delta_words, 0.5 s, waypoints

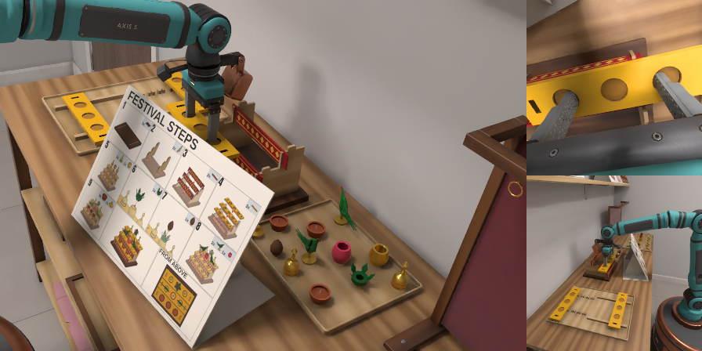R -78 649 1071, -1 100 0, -53 0 85, 97. Base. Camera 1543, 6 59 81, 100 -10 0

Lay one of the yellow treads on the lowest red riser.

R right 43 down 34 near 53 cw 1 close 10 B500500500
